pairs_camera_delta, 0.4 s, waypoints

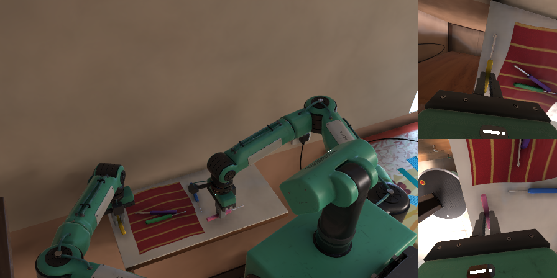R 38 241 1467, -1 75 66, -44 -59 67, 11. L -291 264 1448, 0 75 66, 90 -28 32, 11. Camera 1184, 1 -76 -65

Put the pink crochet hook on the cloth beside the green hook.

R: position x=-128 y=-2 z=-16 rotation rx=+0.1 ry=+3.1 rz=+2.7 grip=-3 | L: position x=-1 y=+0 z=+0 rotation rx=+0.1 ry=+0.0 rz=+0.0 grip=-3
